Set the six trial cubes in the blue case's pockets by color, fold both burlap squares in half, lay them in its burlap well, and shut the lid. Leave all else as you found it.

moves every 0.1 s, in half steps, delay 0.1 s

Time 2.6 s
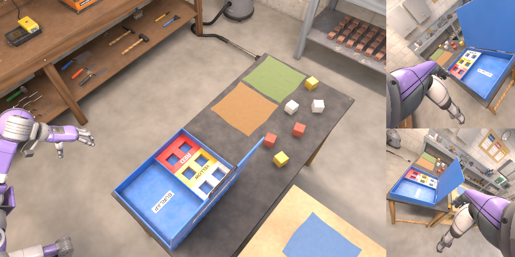C556 R397705272500600500591500542096t515488623i521606624m504606625r487607622e341707219 L381726385500600500409500458096t515512623i521394624m504394625r487393622e313725410

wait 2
B500501499
B501503498
B501504497
B501505496
B501506495
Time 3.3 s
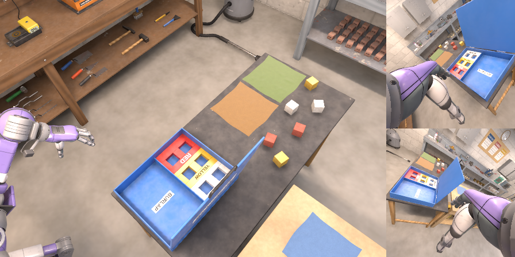C556 R396705272500600500591500542096t515488623i521606624m504606625r487607622e340707220 L381726385500600500409500458096t515512623i521394624m504394625r487393622e313725411

B502508494
B502509493
B503510492
B503512490
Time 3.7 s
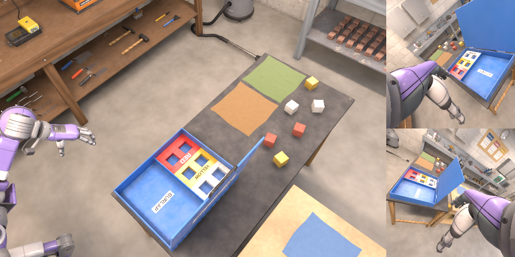C556 R395705273500600500592500540096t515488623i521606624m504606625r487607622e338708222 L382726386500600500409500460096t515512623i521394624m504394625r487393622e314725414

B503513489
B503514489
B503515488
B504516487
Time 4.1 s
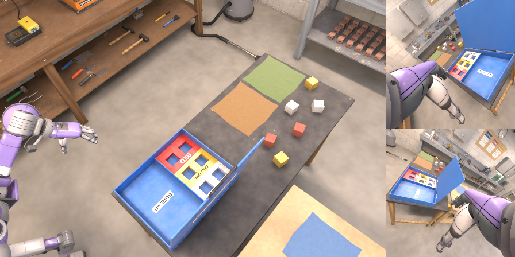C556 R393705275500600500593500538096t515488623i521606624m504606625r487607622e335708225 L384726389500600500407500462096t515512623i521394624m504394625r487393622e316725418

B504518486
B505519485
B505520484
B505521483
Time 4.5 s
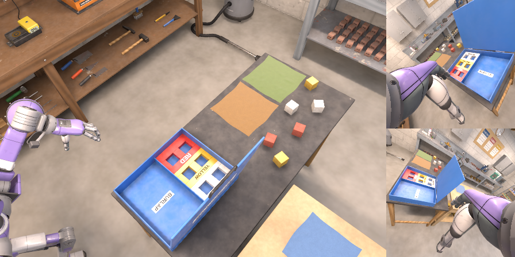C556 R391705278500600500594500534096t515488623i521606624m504606625r487607622e330708230 L386726392500600500406500466096t515512623i521394624m504394625r487393622e320725423

B505522483
B506523482
B506524480
B506525479
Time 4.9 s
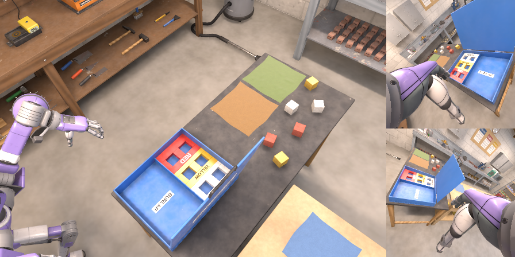C556 R388705281500600500596500529096t515488623i521606624m504606625r487607622e325708237 L388726395500600500404500471096t515512623i521394624m504394625r487393622e324725430

B507526479
B507527479
B507529477
B507530476
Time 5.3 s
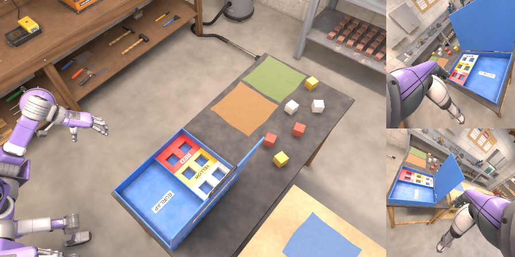C556 R385705285500600500597500523096t515488623i521606624m504606625r487607622e319708245 L392726399500600500403500477096t515512623i521394624m504394625r487393622e330725438

B508530475
B508530476
B508532474
B508533474
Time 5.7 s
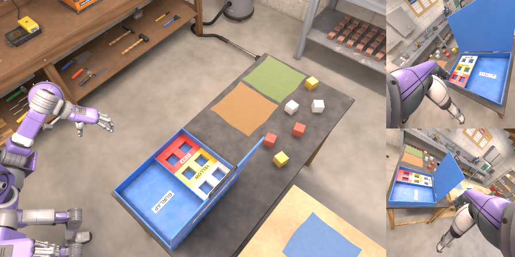C556 R381705291500600500599500516096t515488623i521606624m504606625r487607622e313708255 L396726404500600500401500484096t515512623i521394624m504394625r487393622e337725447

B508534473
B509534473
B509535472
B509536471
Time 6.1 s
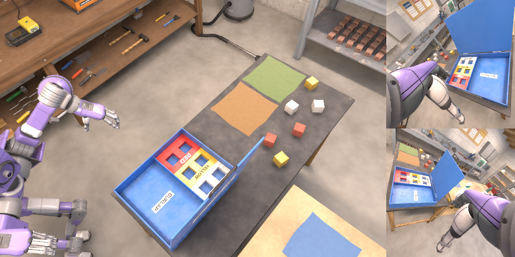C556 R377705297500600500600500509096t515488623i521606624m504606625r487607622e307708267 L402726409500600500400500491096t515512623i521394624m504394625r487393622e346725456

B509537470
B510538469
B510538469
B510538470
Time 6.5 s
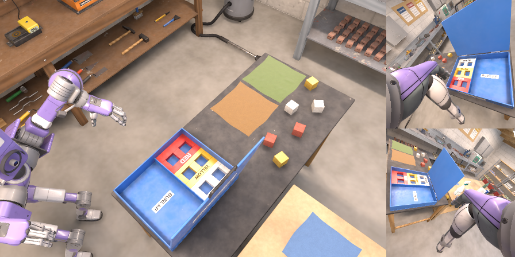C556 R374705304500600500600500500096t515488623i521606624m504606625r487607622e301708280 L408726413500600500400500500096t515512623i521394624m504394625r487393622e357725465

B510539469
B510540468
B510541467
B511540467
